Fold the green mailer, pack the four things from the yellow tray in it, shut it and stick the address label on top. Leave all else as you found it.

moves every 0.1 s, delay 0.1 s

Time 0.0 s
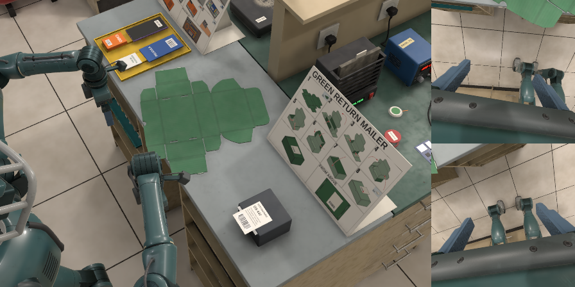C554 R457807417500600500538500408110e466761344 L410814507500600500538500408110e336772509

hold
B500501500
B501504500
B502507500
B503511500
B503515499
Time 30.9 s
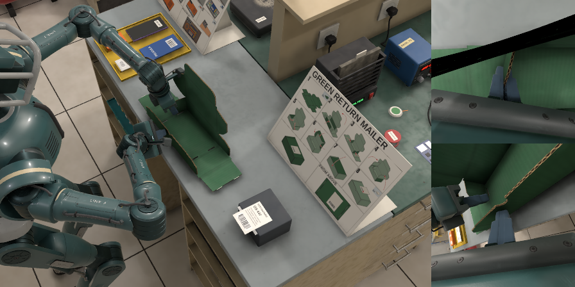C554 R455842509533563570528565429000e455784402 L459852536526596509536498407002e389788581

R517505510496496505500
R514509508496497505500
R512510506497498504500
R508508504
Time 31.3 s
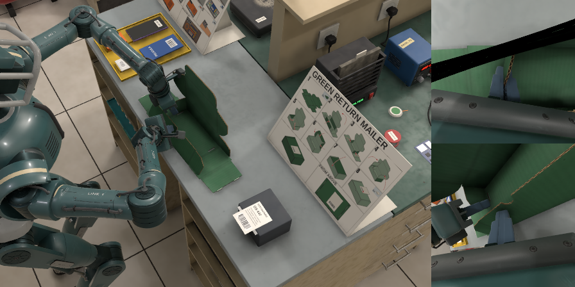C554 R460843512524568569527563428000e455777406 L459852536526596509536499407002e390788580

R504505501
R495500496501502497500
R487495489503505494500
R482488478503504495500
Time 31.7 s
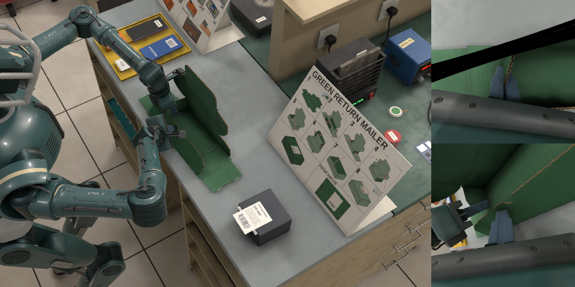C554 R458841510529566569528564428000e455780404 L459852536526596509536499407002e390788580

R485483470500501498500
R503483467494494499500e487468468
R521488467488489499500
R531489470486487499500
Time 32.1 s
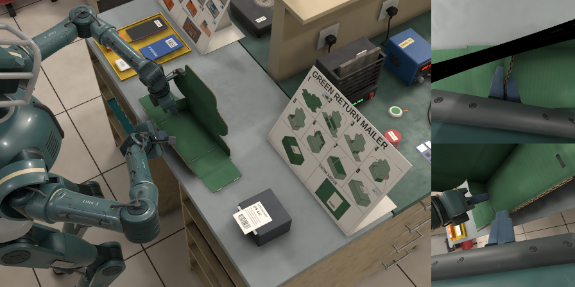C554 R458834498526569567534558426000e450770392 L459852536526596509536499407002e390788580

R531489472486487499500
R534492476488489499500e490484491
R537497480490490501500e498509488
R540505483493492503500
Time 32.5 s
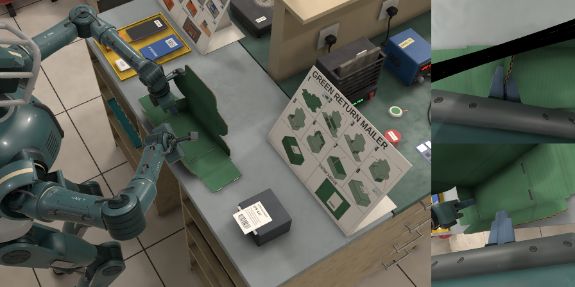C554 R472830487517579558547545424000e446762387 L459852536526596509536499407002e390788580

R543509488496495504500
R544513491498497505500
R545513492499497505500
R545513492499497505500
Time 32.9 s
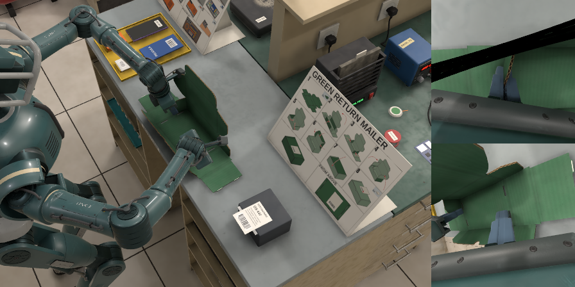C554 R487833483510582556548546425000e448769388 L459852536526596509536499407002e389788580

R545512492498497505500
R532509494
R516505498
hold
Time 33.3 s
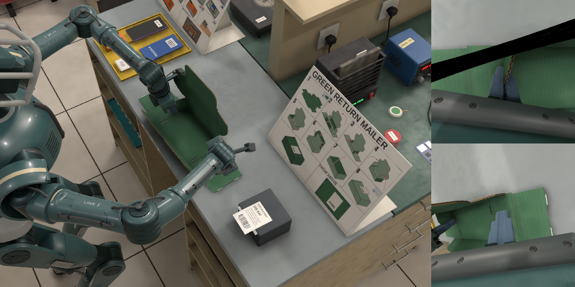C554 R502837480503583555548547426000e453778394 L459852536526596509536499407002e389788580

hold
R516506509500499500500e505503517
R531512518500497500500e511512538
R535520524500497501500
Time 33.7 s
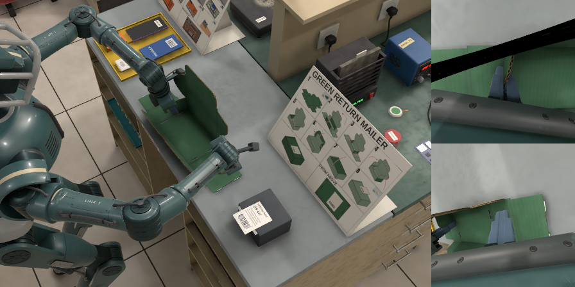C554 R506838482503583555549547427000e453778397 L459852536526596509536499407002e390788580

R527523526502499502500
R508519527508501505500
R490512525512501508500
R478505508
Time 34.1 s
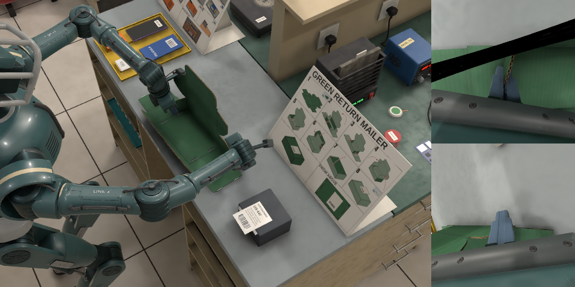C554 R512846493496578563547557432000e457790414 L459852536526596509536499407002e389788580

R473502491502501500500e497490464
R470500486498501497500
R469501491497500497500
R468501502497500497500
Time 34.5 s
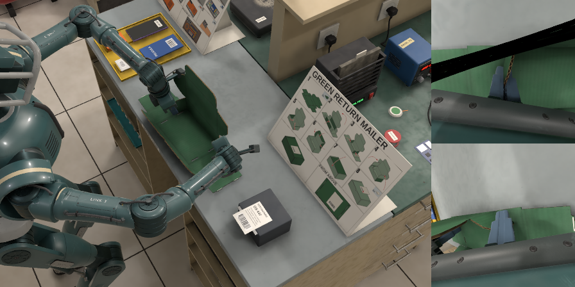C554 R500846490499578563547556432000e455785400 L459852536526596509536499407002e390788580

R470502510497501497500
R475501518497501497500
R482501522497500497500e502485515
R490501524497500497500e503486522
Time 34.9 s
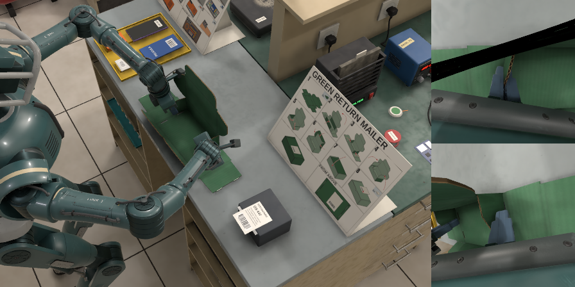C554 R490846496503580560549551429000e455779401 L459852536526596509536499407002e389788580

R496502524497500497500
R502502524498500498500
R505502522499500499500
R505502514
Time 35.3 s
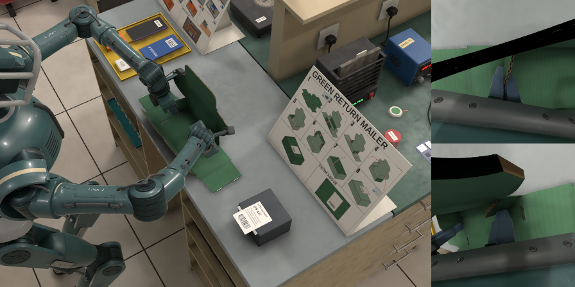C554 R489847505506582557550547427000e456777411 L459852536526596509536499407002e389788580

R502500504
R499495488
R498488477
R501474473
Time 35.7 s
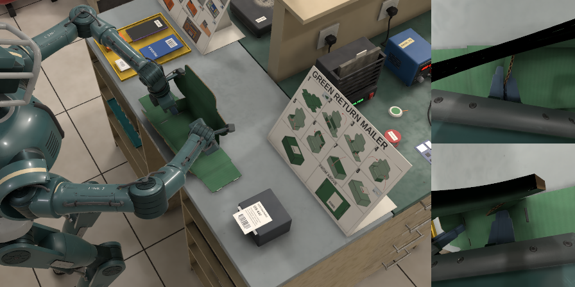C554 R489844501506582557550547428000e455775407 L459852536526596509536499407002e389788580

R505463478499500500500e492480477
R505471488
hold
R501501500
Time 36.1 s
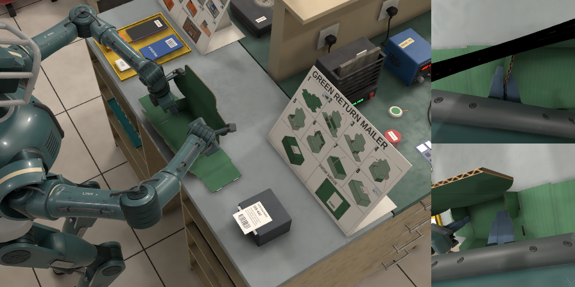C554 R490834495507582557550547427000e453770400 L459852536526596509536499407002e390788580

hold
hold
hold
hold
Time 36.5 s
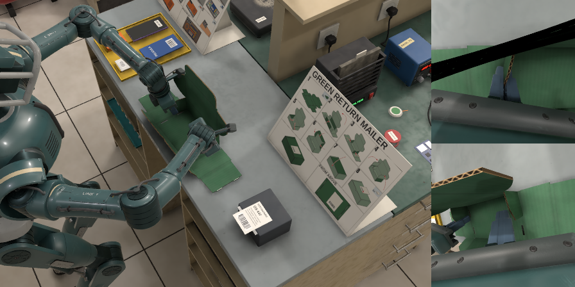C554 R490834495506582557550547427000e453770400 L459852536526596509536499407002e389788580

hold
R487502483500490495500
R472502465499480489500
R464502454499475486500e480503446
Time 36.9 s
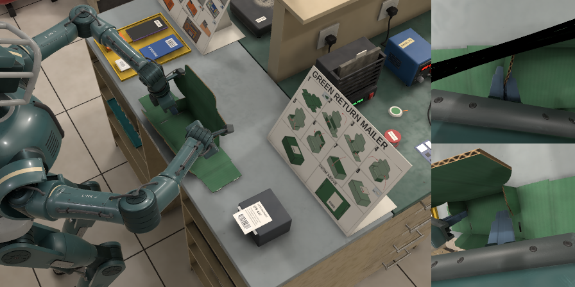C554 R484834488505582557563542434000e451771392 L459852536526596509536499407002e389788580

R464502455499474486500e477505449
R464503455499474487500e473508449
R466505457499475488500
R478513470499481490500
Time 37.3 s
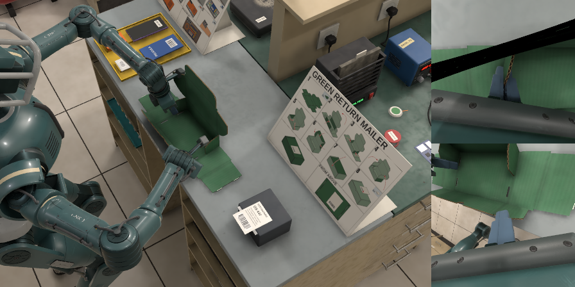C554 R469835470501582558588526461000e440774372 L459852536526596509536499407002e389788580

R493523486499487494500
R508534502499493497500
R518536511499496499500
R527522517498492498500e521504529
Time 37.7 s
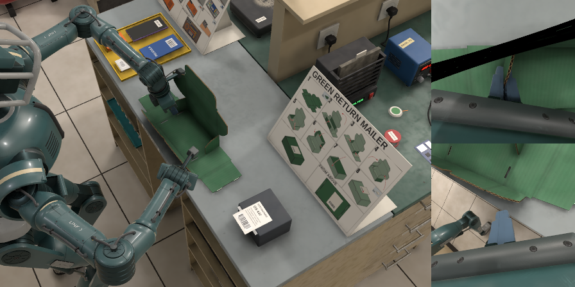C554 R469845467499582557594520472000e440778370 L459852536526596509536499407002e389788580

R532502521497485495500
R527490525496479493500
R518490526496477493500
R509491528497475493500
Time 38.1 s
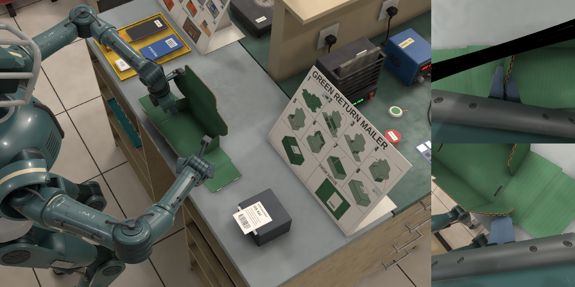C554 R481845477491586551599511498000e450779387 L459852536526596509536499407002e389788580

R501493529497474493500e513498536
R491496527497475494500e510497532
R484498524498476495500e507497527
R479502517499478496500
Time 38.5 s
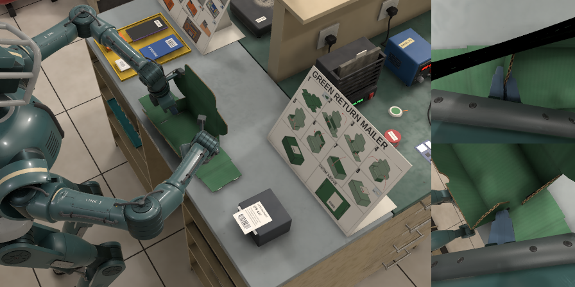C554 R478843488482589542594503533000e454778400 L459852536526596509536499407002e389788581

R477505513500480496500
R477509507500484498500
R480511504500489499500
R488508501500494500500
